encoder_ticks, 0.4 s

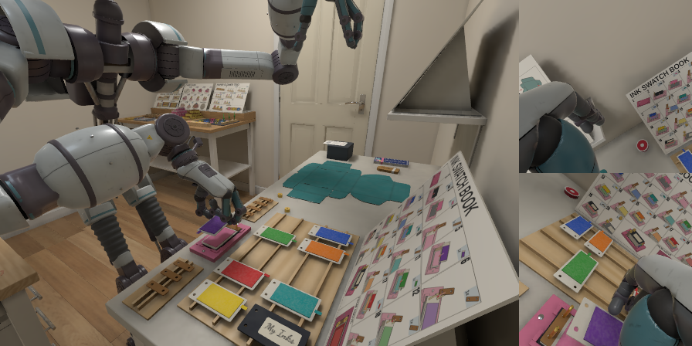R joints 69 43 -76 135 19 -92 76, 512 -48 66, 0 -1 -100, 100 9 0, 26, tips 24 26 134, 25 90 136, 8 54 85. L joints 103 52 -46 118 68 -105 51, 659 240 496, 0 0 -100, -100 0 0, 119, tips 22 14 152, 30 -130 154, 6 -130 154. Torso joints 482. Base. Camera 906 -455 412, -51 78 -36, 84 54 -2
2835,2536,1184,3589,2270,996,2917,26,24,26,134,25,90,136,8,54,85,3217,2645,1530,3385,2820,851,2632,119,22,14,152,30,-130,154,6,-130,154,482,0,0,2048

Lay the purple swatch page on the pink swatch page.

2823,2514,1179,3589,2244,935,2957,11,24,30,133,25,86,135,8,54,85,3216,2645,1530,3385,2820,851,2632,119,22,14,152,30,-130,154,6,-130,154,482,0,0,2048
